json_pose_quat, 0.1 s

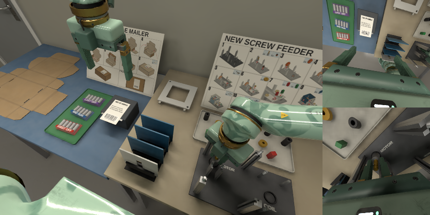R 385 -54 908, 0 0 -100, -49 -87 0, 22. L 394 293 1134, 0 0 -100, 0 -100 0, 110. Base. Camera 133 31 1383, 59 26 -76, 39 -92 0
{"right": {"position": [0.385, -0.054, 0.908], "rotation": [0.000, -0.968, 0.252, -0.002], "gripper": 0.022}, "left": {"position": [0.394, 0.293, 1.134], "rotation": [0.000, 1.000, 0.001, 0.000], "gripper": 0.110}, "base": [0.000, 0.000, 0.000]}

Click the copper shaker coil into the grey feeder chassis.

{"right": {"position": [0.385, -0.054, 0.923]}}
